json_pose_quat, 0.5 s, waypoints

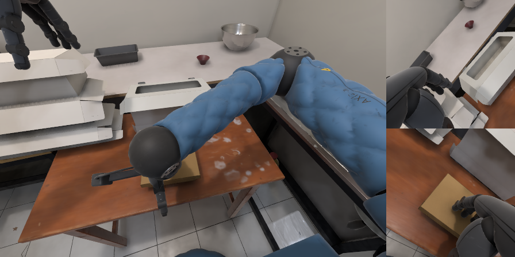R 390 6 770, -30 3 -95, 94 -12 -31, 96, tips 17 -23 117, 30 118 117, 6 119 118, -19 118 114. L 589 156 1053, -8 3 -100, -94 34 8, 96, tips 17 13 122, 29 -106 123, 6 -107 125, -18 -107 121. Camera 218 -21 1167, 65 -19 -74, -28 -96 0
{"right": {"position": [0.390, 0.006, 0.770], "rotation": [0.115, -0.740, -0.655, 0.104], "gripper": 0.096, "thumb": [0.017, -0.023, 0.117], "index": [0.030, 0.118, 0.117], "middle": [0.006, 0.119, 0.118], "ring": [-0.019, 0.118, 0.114]}, "left": {"position": [0.589, 0.156, 1.053], "rotation": [0.025, 0.572, -0.819, -0.034], "gripper": 0.096, "thumb": [0.017, 0.013, 0.122], "index": [0.029, -0.106, 0.123], "middle": [0.006, -0.107, 0.125], "ring": [-0.018, -0.107, 0.121]}}

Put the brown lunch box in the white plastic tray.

{"right": {"position": [0.471, -0.010, 0.772], "rotation": [0.075, -0.745, -0.659, 0.069], "thumb": [0.017, -0.025, 0.116], "index": [0.030, 0.117, 0.117], "middle": [0.006, 0.118, 0.117]}, "left": {"rotation": [0.025, 0.572, -0.819, -0.035]}}
